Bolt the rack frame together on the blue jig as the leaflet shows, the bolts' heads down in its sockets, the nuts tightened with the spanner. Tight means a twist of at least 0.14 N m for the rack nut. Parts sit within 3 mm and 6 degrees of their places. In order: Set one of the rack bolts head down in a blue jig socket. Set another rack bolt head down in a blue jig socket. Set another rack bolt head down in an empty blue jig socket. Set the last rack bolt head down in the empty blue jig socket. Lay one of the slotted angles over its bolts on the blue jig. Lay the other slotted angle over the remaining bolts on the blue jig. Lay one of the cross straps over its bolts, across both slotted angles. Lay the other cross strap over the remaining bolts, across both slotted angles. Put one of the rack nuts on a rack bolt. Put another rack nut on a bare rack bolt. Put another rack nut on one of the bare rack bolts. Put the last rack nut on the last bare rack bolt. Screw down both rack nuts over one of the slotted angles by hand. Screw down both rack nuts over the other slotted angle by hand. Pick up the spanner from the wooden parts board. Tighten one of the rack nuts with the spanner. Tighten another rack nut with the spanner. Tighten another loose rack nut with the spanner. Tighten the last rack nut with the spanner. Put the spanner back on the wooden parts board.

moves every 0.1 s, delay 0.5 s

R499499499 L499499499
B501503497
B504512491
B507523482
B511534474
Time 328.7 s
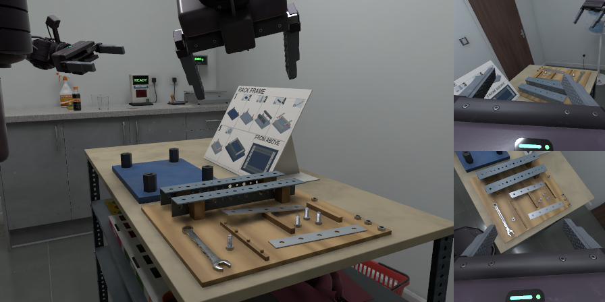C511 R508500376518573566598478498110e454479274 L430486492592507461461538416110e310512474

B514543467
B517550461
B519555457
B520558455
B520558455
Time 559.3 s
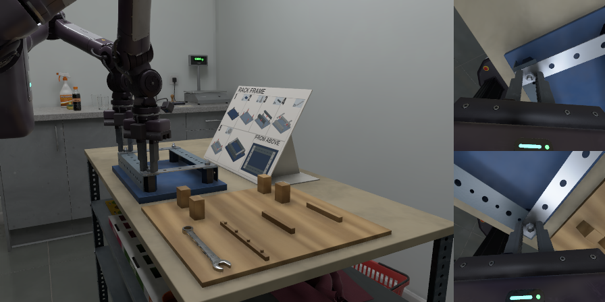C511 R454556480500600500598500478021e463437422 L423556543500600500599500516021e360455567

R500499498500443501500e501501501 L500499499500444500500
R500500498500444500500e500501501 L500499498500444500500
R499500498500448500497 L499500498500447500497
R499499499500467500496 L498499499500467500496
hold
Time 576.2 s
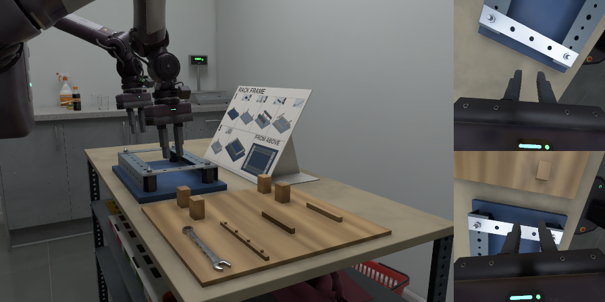C511 R473547478512599493436502423028e470443416 L431542567516598488440500420024e349446562

R508501493500489498500 L493495504500493498500
R507499492500489498500e505503488 L492494503500493497500e487519499
R507498491500490498500e507506487 L491494502500493497500e488512497
R506499491500490498500e505505489 L492493501500494497500e489497494
R508500491500488498500e503502489 L491493501499493497500e487485490
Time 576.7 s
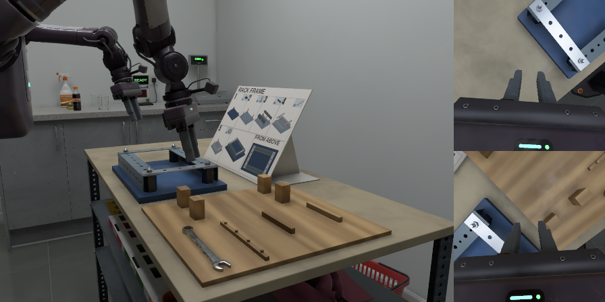C511 R484547469523597497482501402028e468438409 L425535577533594490468501405024e331464564

R513500486500481497500e507507474 L483490500499488495500e476469478
R518499479501472495500e512517455 L475485498500483492500
R520499474502467494500e507518444 L470482494500480491500
R521499470503464494500e497514439 L469483488500480491500
R521498469504461494500e489516434 L470485487500481491500
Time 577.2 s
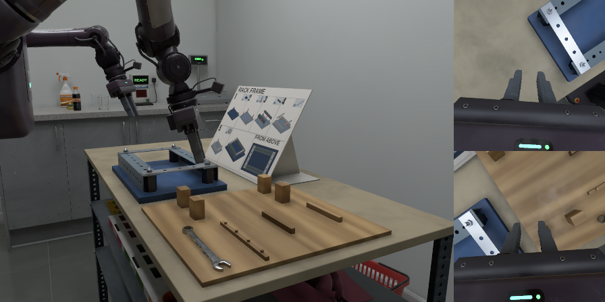C511 R489547465526596502504501400028e470439401 L422532579539592493481500402024e323465561

R517498467504459495500e482520431 L477489490500486493500
R511499465505459496500e476527434 L485493493501491496500
R504501463506460496500e471540436 L493497496
R495502461506461497500e469549443 L498499498500499500500
R485507459507460498500e469554456
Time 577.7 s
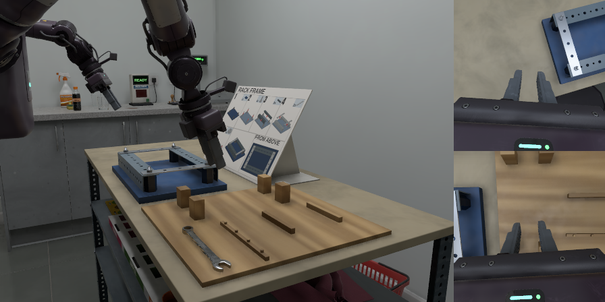C511 R500546451528593524563501422028e470447369 L406524576553584510518500402024e302451536

R477513458507459499500e473548468
R474521459506462500500e482531483
R475527464505468501500e493514494
R480526474504475501500e502504500
R486521484502484501500e506500503
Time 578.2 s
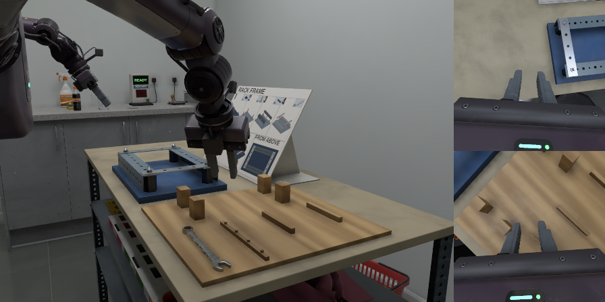C511 R499548430505587549599501488028e453471336 L403522574555582515526500403024e298451529

R492513492501491501500e506499503
hold
hold
R499499499
hold
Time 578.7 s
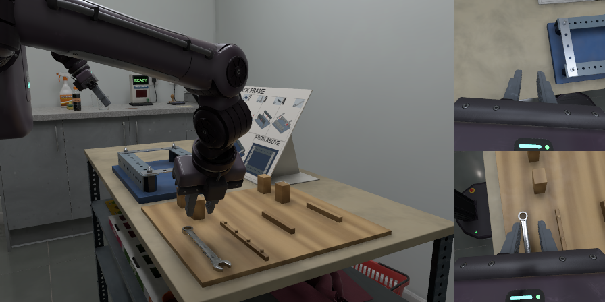C511 R488560414477582552591500541028e448480332 L403522574555582515526500403024e298451529

hold
R499499500
R498499501 L498500501
hold
hold
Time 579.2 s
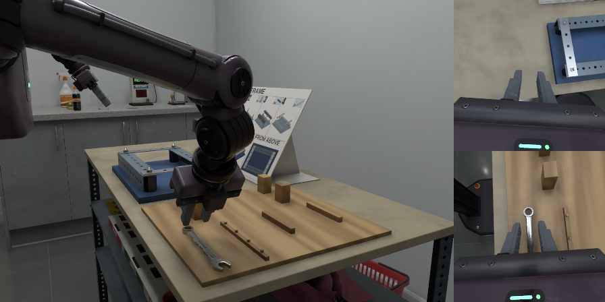C511 R487562413475582552590500544028e449480332 L403522574555582515526500403024e298451529

hold
R500503500
R500506500
R499510499
R498512499
R498512500e504503503
R499511500e504504503
